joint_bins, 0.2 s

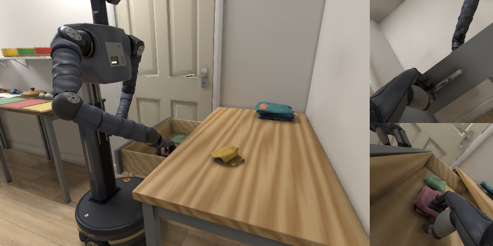R joints 41 39 -86 84 110 -31 -80, 402 -69 683, 1 21 -98, 0 98 21, 39, tips 15 22 124, 21 77 125, 3 77 125, -12 78 121, -27 75 109. L joints -28 19 -60 82 -125 -72 129, 211 52 705, 81 -8 -58, -58 6 -81, 0, tips 16 -42 122, 19 -56 124, 5 -55 124, -12 -55 121, -28 -58 109. Torso joints 718. Base. Camera 849 -879 1172, -36 88 -32, 93 37 -2

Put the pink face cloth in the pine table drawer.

130 127 126 128 126 127 132 133 128 126 128 128 131 128 128 131 128 128 126 128 128 130 128 128 128 128 128 128 128 128 0 128 128 128 128 128 128 128 128 128 128 128 128 128 128 128 128 128 128 128
